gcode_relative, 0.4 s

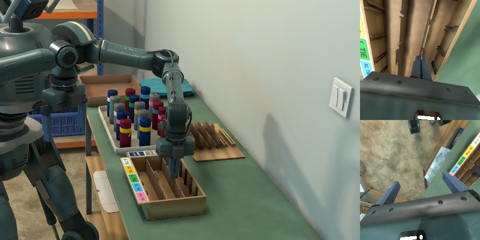R 389 -144 290, 0 0 -100, 0 100 0, 110. L 519 185 66, 0 0 -100, 61 79 0, 2. Base. Camera 1395 -1069 921, -52 75 -40, 81 59 6

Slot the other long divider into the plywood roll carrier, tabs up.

T2 G91 G1 X-0.1 Y-0.1 Z-0.3 A-0.1 B0.0 C0.2 S18.1
